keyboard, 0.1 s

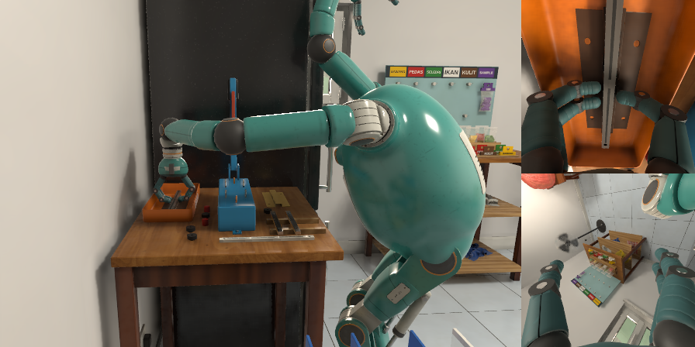R 407 -243 1479, 65 71 27, -75 66 4, 126, tips 0 -75 146, 12 74 147, -12 74 147. L -272 367 1223, 0 100 -1, 100 0 8, 19, tips 0 19 129, 12 -17 130, -12 -17 131. Base. Camera 381, 0 21 98, 100 -1 0

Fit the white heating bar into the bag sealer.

L> r17
